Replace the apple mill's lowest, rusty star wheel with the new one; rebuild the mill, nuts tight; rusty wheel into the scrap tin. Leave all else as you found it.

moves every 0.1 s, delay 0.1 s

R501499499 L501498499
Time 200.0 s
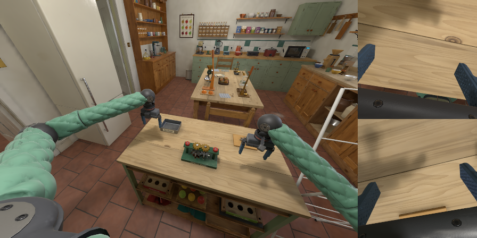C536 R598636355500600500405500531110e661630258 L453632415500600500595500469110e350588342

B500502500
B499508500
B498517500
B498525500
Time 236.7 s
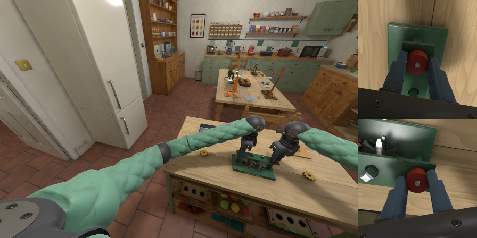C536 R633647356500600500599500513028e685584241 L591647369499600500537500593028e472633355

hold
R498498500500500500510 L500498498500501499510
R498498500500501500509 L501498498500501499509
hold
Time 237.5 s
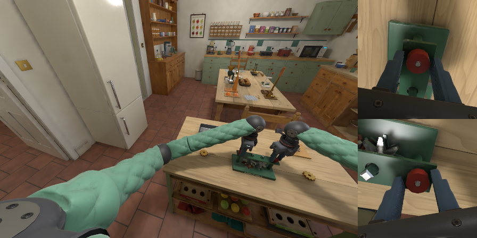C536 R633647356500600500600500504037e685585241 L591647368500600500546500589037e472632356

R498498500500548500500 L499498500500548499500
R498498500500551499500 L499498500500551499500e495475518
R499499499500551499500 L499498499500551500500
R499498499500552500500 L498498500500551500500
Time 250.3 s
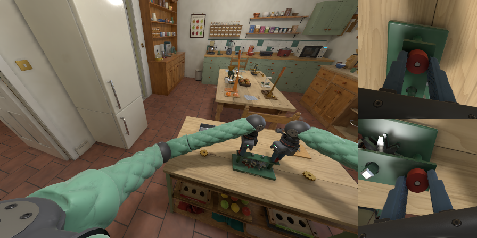C536 R633646356500600500599500514028e685584241 L591646369499600500536500593028e472632356

hold
L499499499500501499500
R499498499500503500500 L498498499500503500500
R498498499500519500500 L498497499500519500500
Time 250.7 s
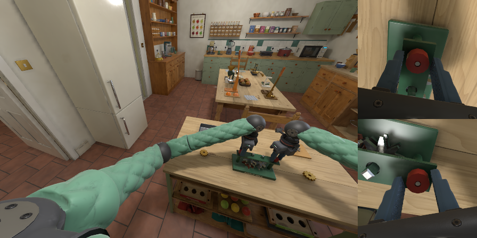C536 R633646356500600500599500514037e685584241 L591646369500600500537500593037e472632356

R498498499500539499500 L499498499500539499500e497479514
R499498499500549499500 L499499500500550499500
R499498500501550500500 L499498500500550500500
R499499499501552500500e498506503 L499498499500551500500
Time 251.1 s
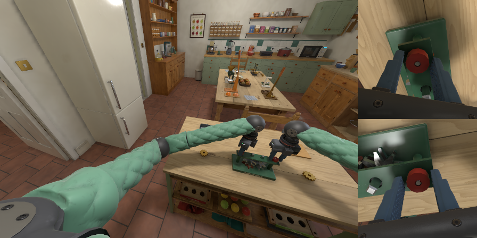C536 R633646356500600500591500459037e685587241 L591647369500600500581500559037e469623363

R499498499500552500500 L499498499500552500500
R499498499500551500500 L499498499500551500500e499477513
R498498499500550500500 L498498499500550500500
R499498499500551500500 L498498500499551500500
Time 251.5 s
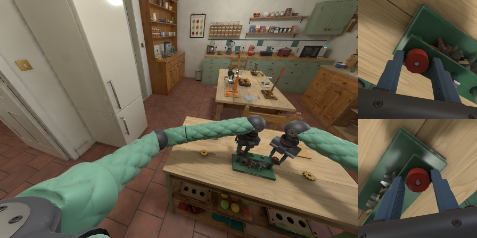C536 R633646356500600500537500407037e684588240 L591646368500600501599500487037e467613368

R499498499500551500500 L499498499499551500500
R499498500500551500500e497506505 L499498499500551500500e503480508
R499499499500551500500 L499498499500551500500
R499498499500551500500 L499498500500550500500
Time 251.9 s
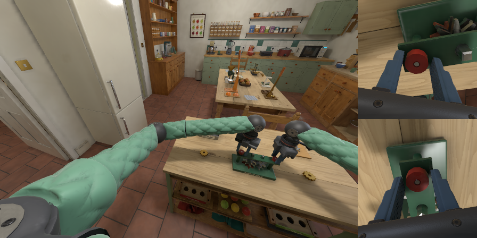C536 R633646356500600500454500411037e684590240 L591646368500600500555500416037e466605372

R499498499500551500500 L499499499500551500500
R499498500500550500500 L499497499500551499500e503483506
R498499500500551500500 L498498499500551500500
R498498499500551500500e497507504 L498498500500551500500
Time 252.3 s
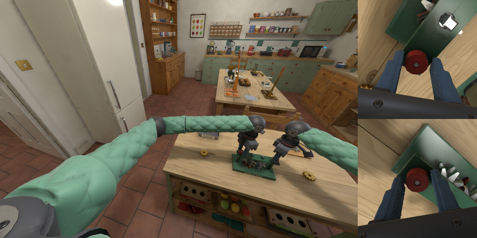C536 R633646356500600500409500459037e683594240 L591646368500600500491500400037e465597375

R499498499500550500500 L499499499500550500500
R499498499500551500500 L499498499500550500500
R498499499500552500500 L499498499500551500500
R499498500500550500500 L499498500500550500500e504486503
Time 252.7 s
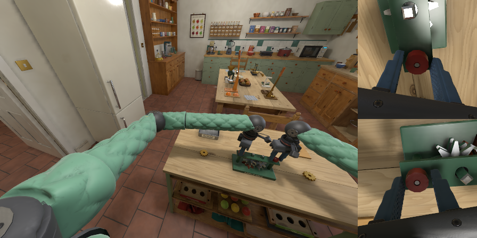C536 R633646356500600500406500533037e682596239 L591646368500600500425500433037e465592377

R499499499500549500500 L499498499500550500500
R499498499500531500500 L499498499500532500500
R498498499500513500500
hold
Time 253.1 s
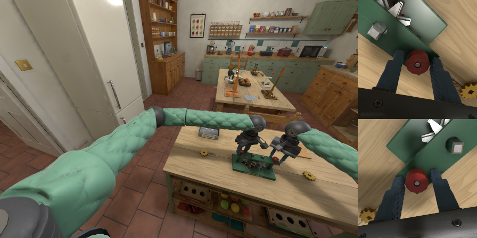C536 R633646356500600500438500579037e681599239 L591646368500600500401500485037e465588378

hold
R499498499500499499463 L499499499500500499463
hold
hold
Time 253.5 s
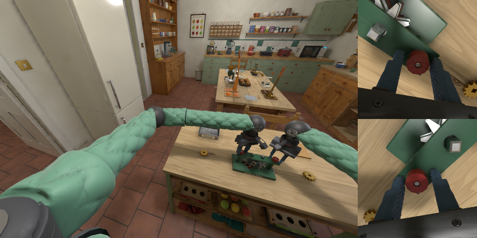C536 R633646356500600500438500579029e681599239 L591646368500600500401500485030e465588378

hold
R499498500500498500500 L499498499500498500500
R499498500500480500500e500497505 L499498499500480500500
R499498500500460500500 L499498499500460500500
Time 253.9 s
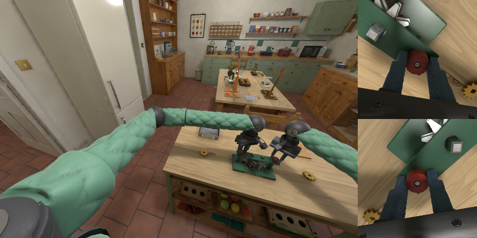C536 R633646356500600500430500571028e682598239 L591646368500600500403500474028e465589378

R499498500500449500500 L499498499500449500500
R499498500500448500500 L499498499500448500500
R498498500500446500500 L499498499500446500500e506515494
R498498500500445500500 L499498499500446500500
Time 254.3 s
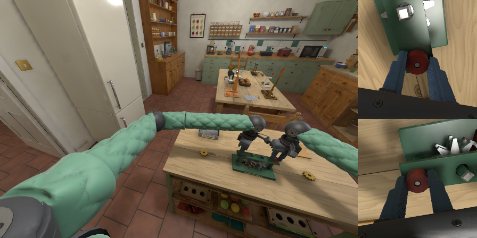C536 R633646356500600500400500503028e682595239 L591646368500600500449500414028e465595376

R498498500500447500500 L499498499500447500500
R498498500500447500500e501494507 L499498499500447500500e506517493
R498498500500446500500 L499498499500447499500
R498498500500446500500 L499498499500447499500
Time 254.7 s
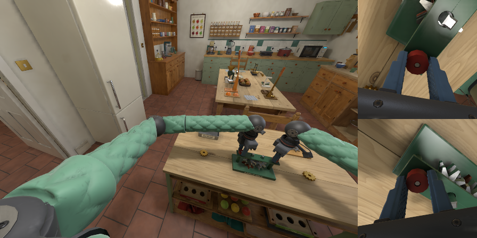C536 R633646356500600500427500432028e683591240 L591646369500600500524500403028e465601374

R498498500500445500500 L499498498500446500500e507519491
R498498500500446500500 L499498498500447500500
R498498500500447500500 L499498498500447499500
R497498500500447500500e499496507 L499497498500448499500e508520489
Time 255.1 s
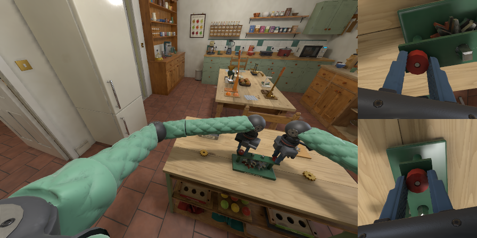C536 R633646356500600500497500400028e684589240 L591646369500600501586501449028e466610370

R497498500500446500500 L499497498499447499500
R497498500500446500500 L499497498499447499500
R497498500500447500500 L499497498500447500500e510521487
R498498499500447500500 L499499498500447500500
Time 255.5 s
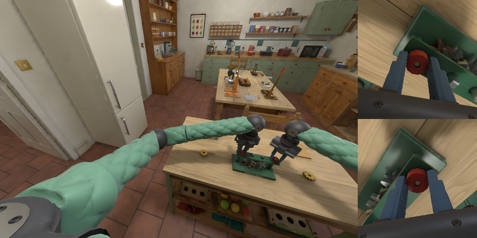C536 R633646356500600500569500427028e684587240 L591646369500600500597500525028e468619365

R498498499500446500500e500496505 L500499498500447500500
R498498499500448500500 L500499499500449500500
R498496499500467500500 L499497499500467500500e508508493
R498495499500487500500 L499495498e503494503
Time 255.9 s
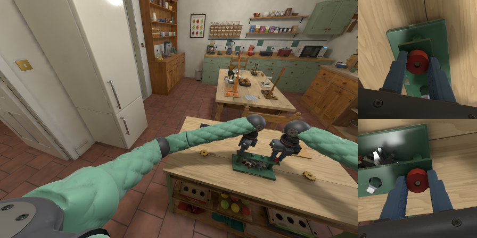C536 R633646356501600500599499487028e685585241 L591646368499600500560501580028e470626360

R498495500 Le502492504
L499497499500500499500
hold
hold
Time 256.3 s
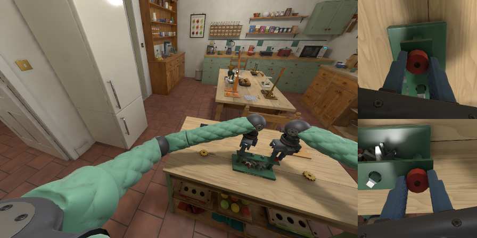C536 R633645356501600500599499489028e685584241 L591645368500600500558500581028e470625361

R499488499 L499487499e504485508
R500478501500501500500 L500478501500502500500e501470517
R504478510500508500500 L500481514500508500500e499458523
R510486522500516500500 L500491531500515500500e499461520
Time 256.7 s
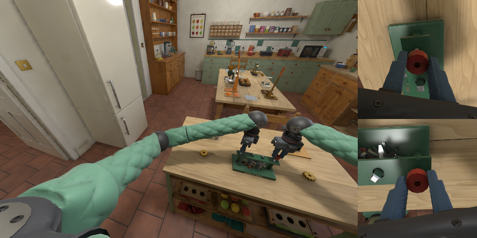C536 R634639358500600500599500484028e685583243 L592639371500600500562500578028e469614368

R516497535500519500500 L501499544500518499500e502473512
R521507543500520500500 L502505550500518499500e505480507
R522513545501520500500 L501510551500518500500
R523515545501520499500 L501511550500519500500
